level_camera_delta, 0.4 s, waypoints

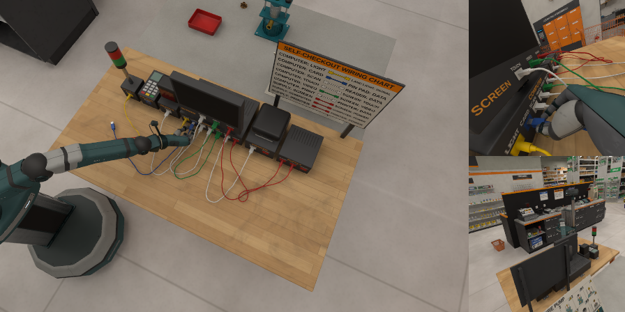R -203 1192 571, 34 48 81, 88 12 -45, 2, tips 14 34 125, 16 59 126, 6 45 62. Base. Camera 2088, 0 94 35, 100 0 0

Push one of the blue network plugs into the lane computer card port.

R503502501500500500498t502517494i502484494m500500500 B500500500
